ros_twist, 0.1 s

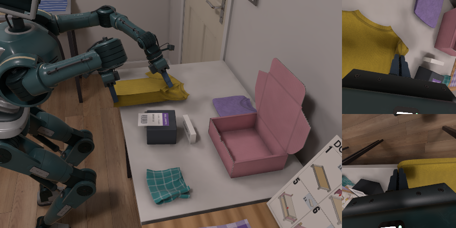R 344 -77 41, 20 -32 -92, 0 94 -33, 3. L 582 -69 82, 41 -33 -85, 4 -92 38, 4. Base. Camera 294 -1206 830, 20 76 -61, 97 -23 3

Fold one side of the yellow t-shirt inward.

right_twist: {linear: {x: 0.005, y: 0.037, z: -0.010}, angular: {x: -0.40, y: 0.03, z: 0.00}}
right_gripper: {position: 0.002}
left_twist: {linear: {x: 0.004, y: 0.030, z: -0.020}, angular: {x: -0.26, y: 0.02, z: 0.16}}
left_gripper: {position: 0.000}
cmd_vel: {linear: {x: 0.000, y: 0.000}, angular: {z: 0.00}}
